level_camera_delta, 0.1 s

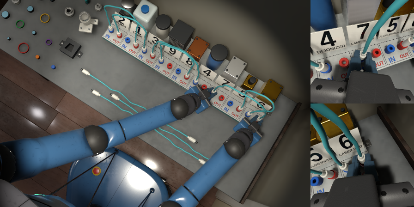R 391 1434 172, 55 66 52, 69 -1 -73, 13. L 217 1433 284, 63 67 39, 52 0 -85, 12. Base. Camera 1497, 0 99 17, 100 0 0

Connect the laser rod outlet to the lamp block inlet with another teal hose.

R500532500496500505487 L499530500496500505488 B500500500
